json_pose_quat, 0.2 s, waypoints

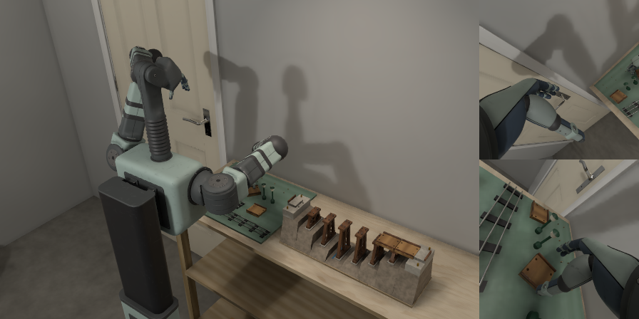R 576 55 916, 0 0 -100, 64 77 0, 72, tips 13 -3 105, 20 82 106, 6 82 106, -8 34 55. L 483 329 1308, 0 0 -100, -100 0 0, 81, tips 13 10 103, 18 -89 104, 3 -89 105, -11 -90 102. Base. Camera -802 -1002 2092, 66 54 -52, 60 -80 -6
{"right": {"position": [0.576, 0.055, 0.916], "rotation": [0.003, -0.339, -0.941, -0.001], "gripper": 0.072, "thumb": [0.013, -0.003, 0.105], "index": [0.020, 0.082, 0.106], "middle": [0.006, 0.082, 0.106], "ring": [-0.008, 0.034, 0.055]}, "left": {"position": [0.483, 0.329, 1.308], "rotation": [0.001, 0.707, -0.707, 0.000], "gripper": 0.081, "thumb": [0.013, 0.010, 0.103], "index": [0.018, -0.089, 0.104], "middle": [0.003, -0.089, 0.105], "ring": [-0.011, -0.090, 0.102]}, "base": [0.000, 0.000, 0.000]}

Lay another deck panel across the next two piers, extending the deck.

{"right": {"position": [0.576, 0.054, 0.897], "rotation": [0.001, -0.340, -0.941, -0.003], "gripper": 0.073, "index": [0.020, 0.083, 0.106], "ring": [-0.008, 0.033, 0.055]}, "left": {"position": [0.482, 0.328, 1.309]}}
